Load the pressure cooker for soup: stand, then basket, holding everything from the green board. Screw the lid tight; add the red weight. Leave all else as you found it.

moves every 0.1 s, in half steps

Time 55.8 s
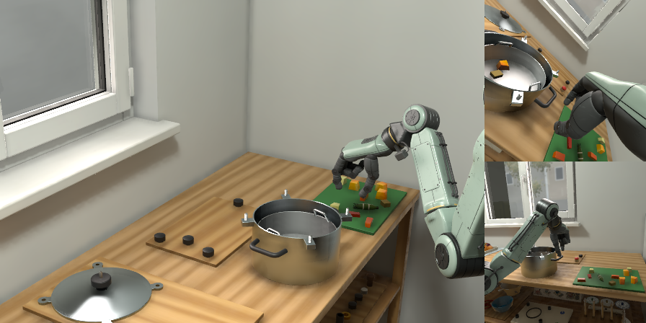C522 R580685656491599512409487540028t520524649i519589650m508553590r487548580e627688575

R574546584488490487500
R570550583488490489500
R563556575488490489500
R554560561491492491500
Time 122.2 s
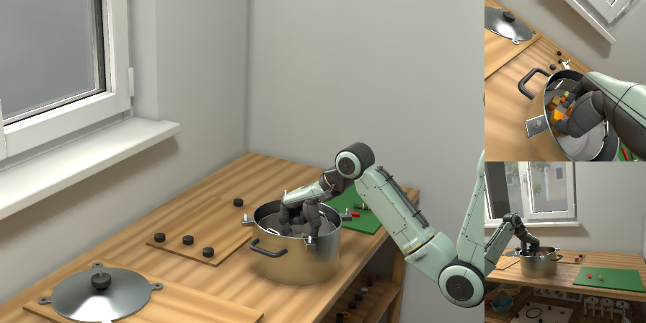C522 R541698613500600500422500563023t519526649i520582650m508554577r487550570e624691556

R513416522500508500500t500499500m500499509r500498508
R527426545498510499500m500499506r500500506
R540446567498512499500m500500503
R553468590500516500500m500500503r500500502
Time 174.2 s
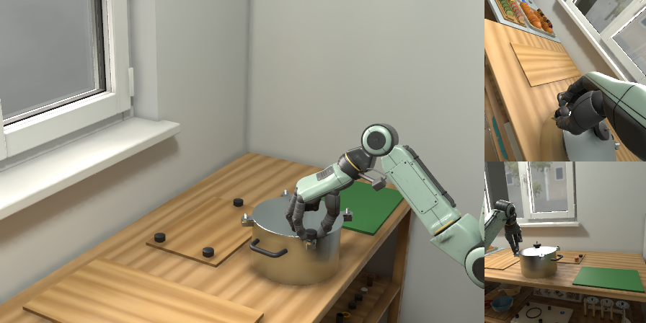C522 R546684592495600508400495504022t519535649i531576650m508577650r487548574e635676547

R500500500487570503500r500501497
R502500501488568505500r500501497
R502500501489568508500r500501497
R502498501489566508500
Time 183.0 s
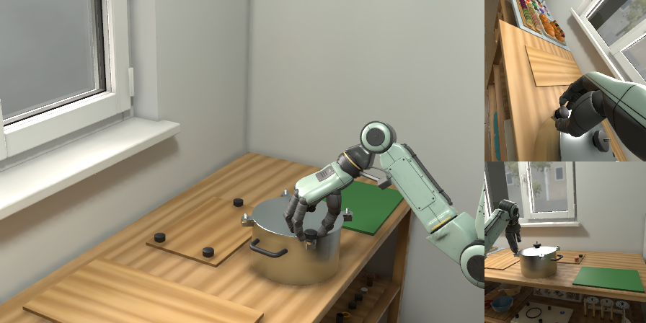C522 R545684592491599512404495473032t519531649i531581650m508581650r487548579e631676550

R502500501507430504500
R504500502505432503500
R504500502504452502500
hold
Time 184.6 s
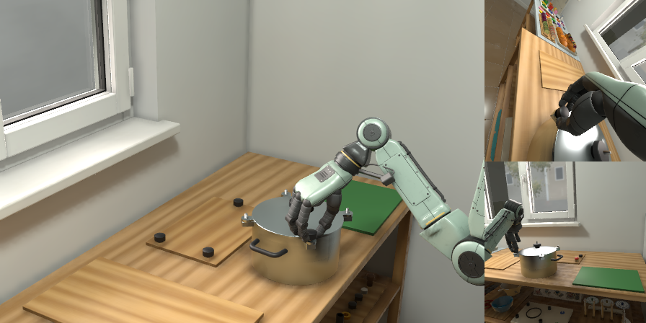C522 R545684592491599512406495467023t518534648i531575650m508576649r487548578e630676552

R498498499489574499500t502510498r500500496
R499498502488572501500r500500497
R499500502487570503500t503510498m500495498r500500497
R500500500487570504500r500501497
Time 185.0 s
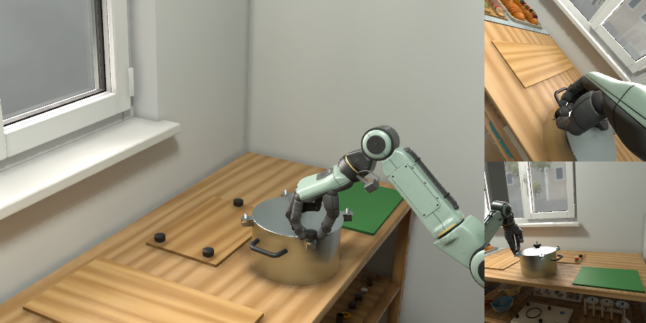C522 R545684592496600506403495522022t519535648i531575650m508576650r487548573e637676546

R500498500488568505500
R500498500489566508500r500501497
R501498498489566508500
R501498498491566509500r500501497
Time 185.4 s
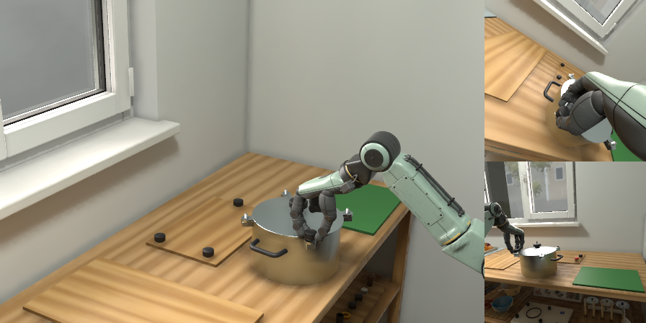C522 R545684592493600499427495568022t519535648i531576650m508576649r487550570e641676545

R501500498493566510500
R501498498495568511500
R500498496495570509500i499493498r500501499
R500498496497570510500
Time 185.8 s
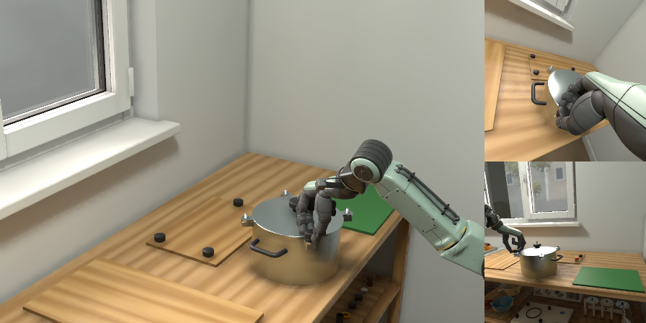C522 R546684592484599501471495595022t519535649i531576650m508576649r487551568e638676548

R500498496498572508500
R498498495499566506500
R497498496501540503500
hold
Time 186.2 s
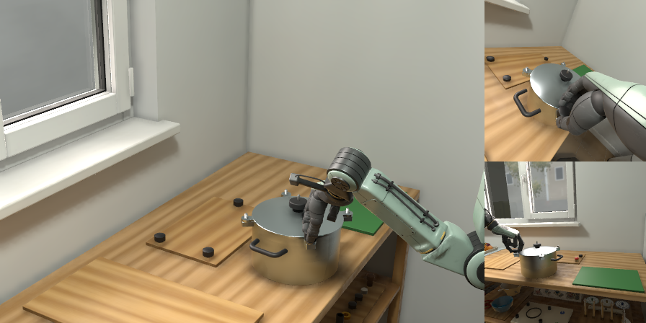C522 R545685592481598509515494599021t519535648i531576650m508576649r487551567e629676549

hold
Rt503509498m499496499
R498498499498496499500t501504499i499497499m500498499
R498498499498494499500t499500500i500501500m501500500
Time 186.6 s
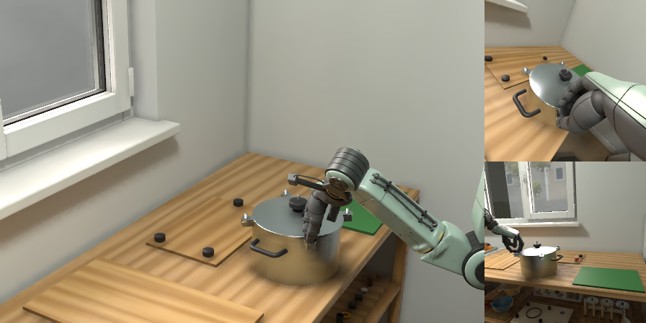C522 R545684592481598508514495599022t519535649i531576650m508576649r487551567e629676549

R499498497500490500500t500499500m501501500
R501498498501484498500m500501500
R500500500500466496500t500499500i500501500m500501500
R499500502500446496500t500498500m500501500
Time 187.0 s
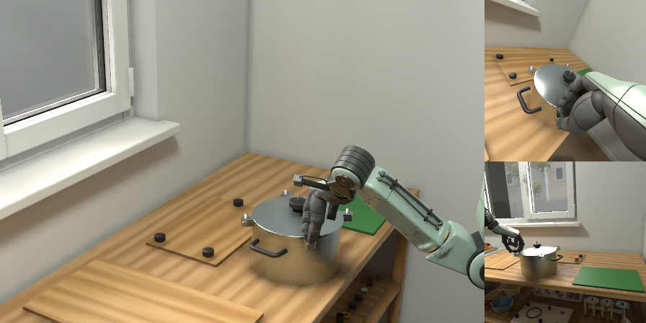C522 R545684592482598505499495600025t519534649i531578650m508578649r487551567e632676549

R499498502501434494500t500496500i500503500m500503500
R499498502502432492500t500497500m500503500
R497500501505432491500m500503500
R497502501507434490500i500502500m500501500r500499503
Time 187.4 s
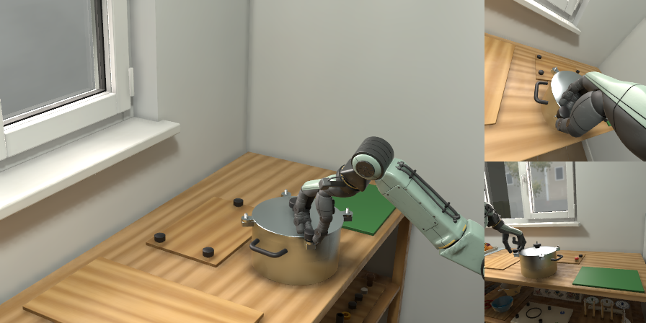C522 R545684592488599499450495586031t518531649i531581651m508581650r487551567e640676547

R500502500509434491500t501500500i499501500r500498507
R500500500508434493500r500497508
R500500500510434494500r500498508
R500500500513434493500
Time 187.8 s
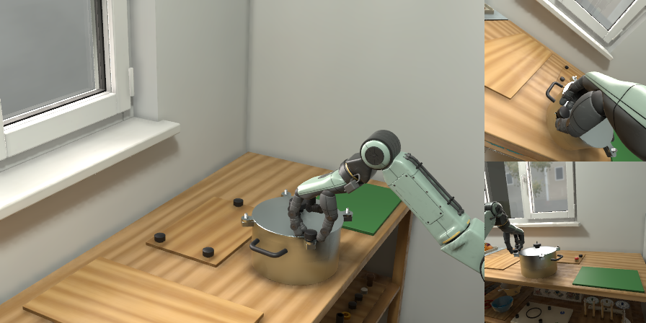C522 R545684592495600501414495550032t519531649i531582650m508582650r487548576e639676545

R500500500513434496500r500500503
R501500498513432497500
R503500499513430497500r500500501
R503500499513430500500
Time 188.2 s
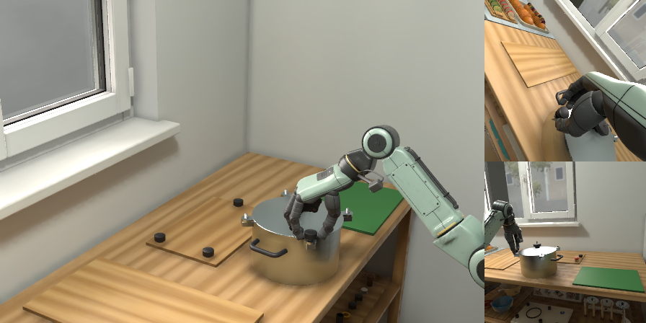C522 R545684592495599509400495500032t519531649i531582650m508582650r487548579e635676548

R502500501511432501500
R502500501510432503500
R502500501508430502500
R502502501505430503500
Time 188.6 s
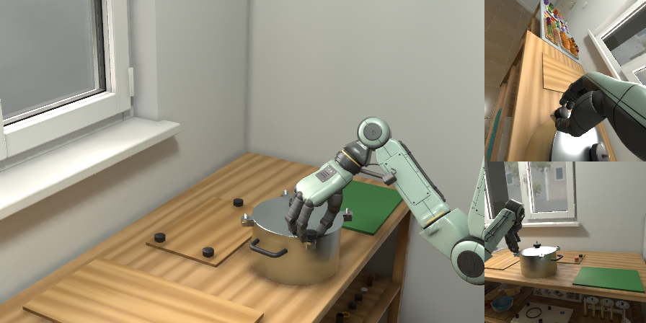C522 R545684592486598513414495448032t519531649i531582650m508582650r487548579e628676554

R501502503504452502500
R502500501500480500500
hold
hold
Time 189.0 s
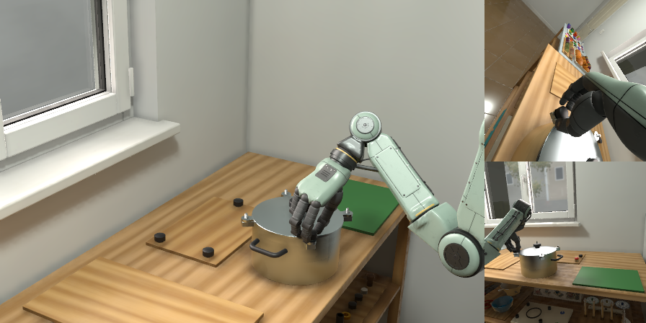C522 R546684592482598510428494431032t519531649i531582650m508582650r487548579e624675559

R500502500501504498500i500497499
R497502501501508498500t500504500i500494499m500496500
R498500499498510499500t500505500i500494500
R500500500498510499500i500496500m500495500
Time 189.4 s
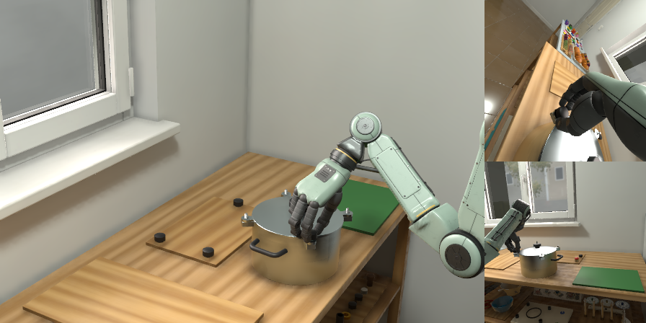C522 R545684592484598511425495434026t519533649i531577650m508579650r487548579e624675558

R500500500498518499500t500499500i500495500m500495500
R499500497498530499500i500499500m500495500
R498500499495550497500t501503500i500499500m499500500
R498500499493566496500t502509498i500498499m499499499r500501499
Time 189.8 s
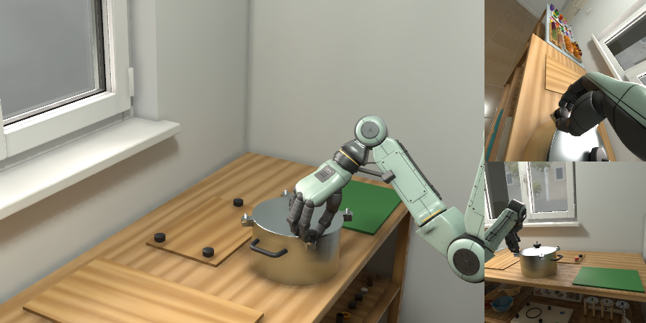C522 R545684592488599512411495454025t518532649i531575650m508576650r487548579e628676554

R500500500491574495500t502512497i499496498m500498498r500500496
R498500499489574499500t502512497i499495498m500496498
R498500499488572501500i499494498m500495498r500500496
R498498499487572503500r500500497
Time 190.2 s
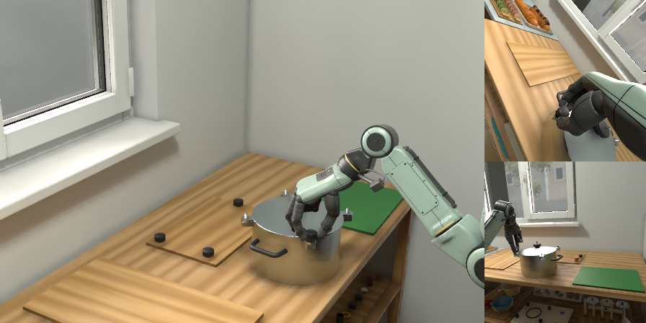C522 R545685592496600508400495509022t518535648i531575650m508577649r487548575e635676547

R499498502487570504500t503510498r500500497
R500498500488568505500r500501497
R500498500489566508500
R500498500491566509500r500501497
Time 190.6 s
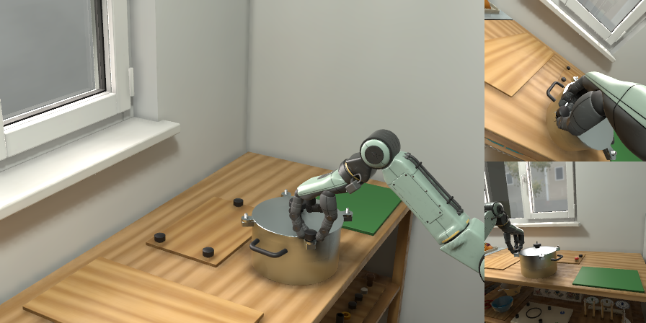C522 R545685592494600500419495558022t518535648i531575650m508576649r487549571e640676545

R501498498491566509500
R501498498493566510500t503510498r500501497
R501498498495568511500
R499498497496570512500
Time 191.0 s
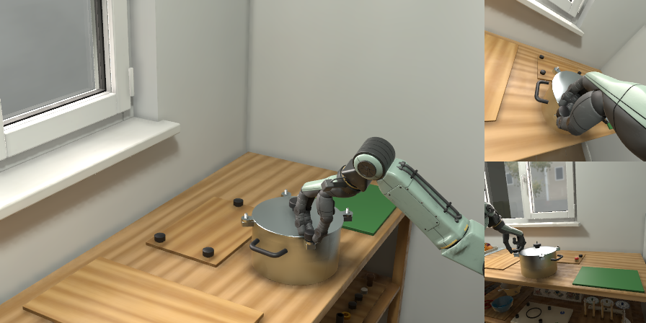C522 R546685592486599499458495591022t518535648i531576650m508576649r487550568e640676547

R500498496497570510500r500501499
R500498496498572508500
R497498496500566504500
R497498496501540503500
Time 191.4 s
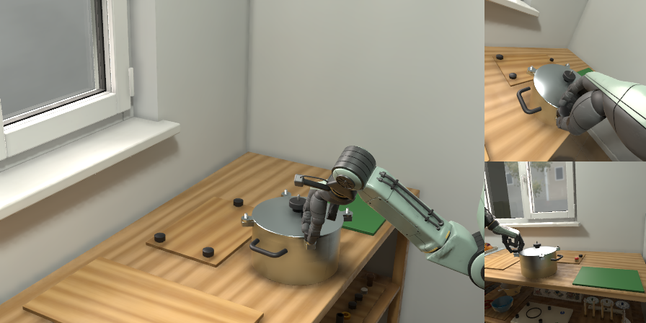C522 R545685592481598507510495599022t518535649i531576650m508576649r487551567e630676549

hold
hold
Rt503509498m500496499
R498498499498498499500t501504499i499497499m500498499
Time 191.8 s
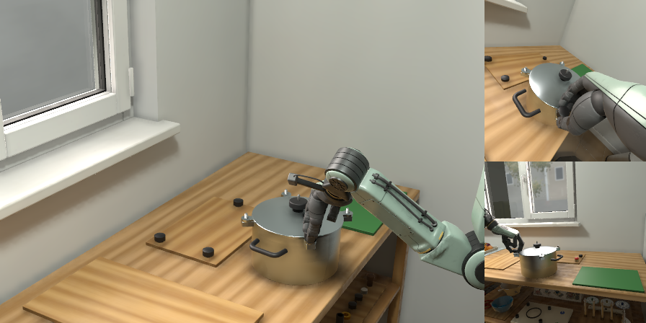C522 R545684592481598508515495599022t518535648i531576650m508576649r487551567e628676549

R498498499500494500500t499500500i500501500m500500501
R500498500500490500500t500499500m500501500
R500498500501484498500i500501500
R499500502500464496500t500499500m500501500
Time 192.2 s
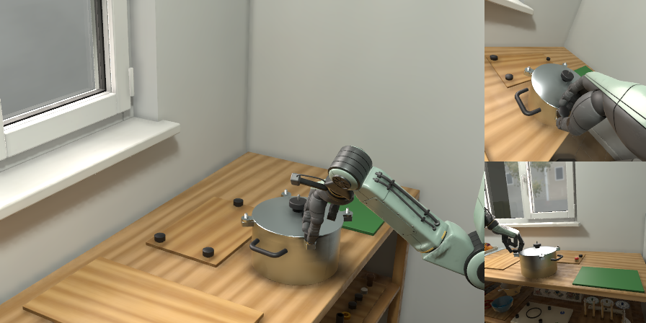C522 R545684592482598507508495600025t518534649i531578650m508578650r487551567e630676549

R499500502500446496500t500498500i500501500m500502500
R499500502501436494500t500497500i500503500m500503500
R502500501502432492500m500503499
R500500500505432491500r500500501
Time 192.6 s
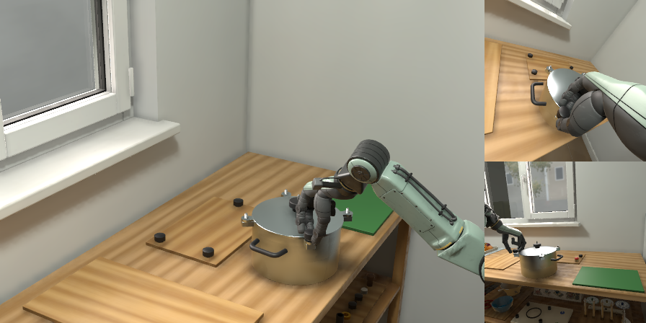C522 R545684592486599499462495592030t518531649i531580650m508581649r487551567e639676547

R497500501507432490500t501500500m500501500r500498506
R499500502509434491500t501500500m500500501r500499506
R500500500508434493500r500499506
R500500500510434494500t501500500r500499506
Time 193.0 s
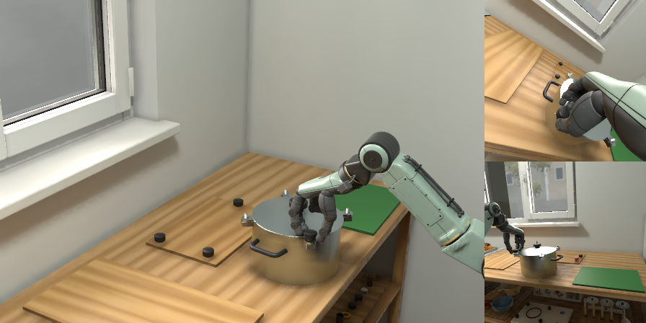C522 R545684592494600500421495561031t519531649i531581650m508582650r487550573e640676545

R500500500513434493500r500499506
R500500500514434494500r500499504
R501500498513432497500
R501500498512432499500
